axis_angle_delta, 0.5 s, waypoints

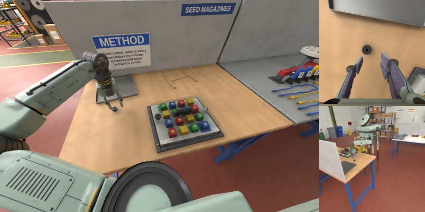R 686 139 63, 0 0 -100, 28 -96 0, 48. Base. Camera 234 -17 498, 66 -14 -74, -21 -98 0

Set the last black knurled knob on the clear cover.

position: 1.4 2.2 -0.7; rotation: 0.05 -0.06 1.00 5.1
base: 0.0 0.0 0.0
